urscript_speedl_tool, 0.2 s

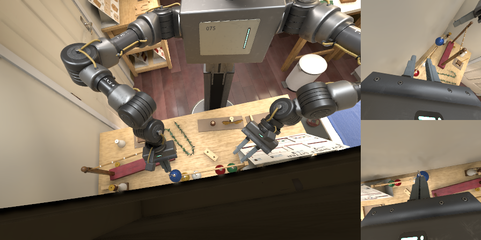R -141 659 73, 11 87 -47, -98 2 -21, 1. L 129 644 115, -63 58 -52, -64 0 77, 26. Base. Camera 1104, -13 92 38, 99 14 0

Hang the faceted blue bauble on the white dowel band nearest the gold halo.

speedl(in_tool([-0.035, 0.226, -0.056, 0.02, 0.00, -0.07]), a=5) # right
rq_move(255) # right
speedl(in_tool([0.000, 0.000, 0.000, 0.00, 0.00, 0.00]), a=5) # left
rq_move(196) # left
set_base([0.000, 0.000, 0.00])
